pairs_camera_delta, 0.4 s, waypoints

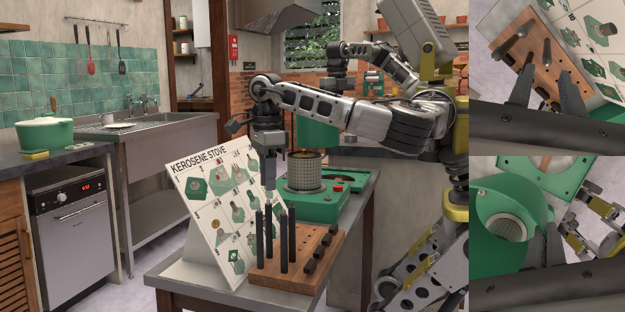R 361 -156 1417, 5 98 21, 98 -9 20, 3. L 75 59 900, 4 98 19, -21 -18 96, 32. Base. Camera 1207, -4 -98 -20

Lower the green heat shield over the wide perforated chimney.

R: position x=-50 y=+8 z=-85 rotation rx=-0.2 ry=-1.0 rz=+0.4 grip=-3 | L: position x=+0 y=+0 z=+0 rotation rx=+0.1 ry=+0.0 rz=+0.0
